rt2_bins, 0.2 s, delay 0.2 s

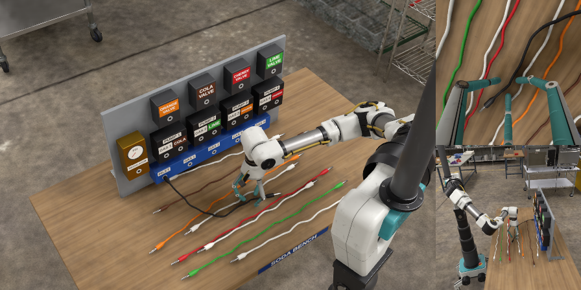R 484 -164 14, 0 0 -100, 96 -29 0, 40, tips 0 -27 200, 23 13 199, -23 13 199. Base. Camera -214 737 1492, 47 -50 -73, -73 -68 -1

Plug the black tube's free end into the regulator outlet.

0 126 122 138 128 128 128 197 128 128 128 128 128 128 128 128 128 128 128 128
